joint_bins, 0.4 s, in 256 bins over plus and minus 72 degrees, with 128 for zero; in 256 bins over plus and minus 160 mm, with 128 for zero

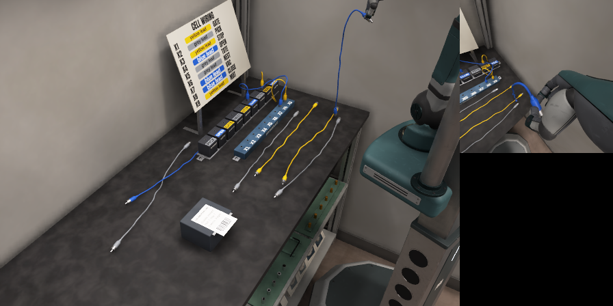R joints 26 -14 110 62 33, 416 -137 465, -1 37 -93, 57 -76 -31, 1, tips 18 34 106, 19 57 107, 6 45 63. Torso joints 730. Base. Camera -352 1096 1027, 59 -50 -63, -64 -77 0

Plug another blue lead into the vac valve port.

128 128 128 128 128 0 128 128 128 128 128 128 128 128 128 128 128 128 128
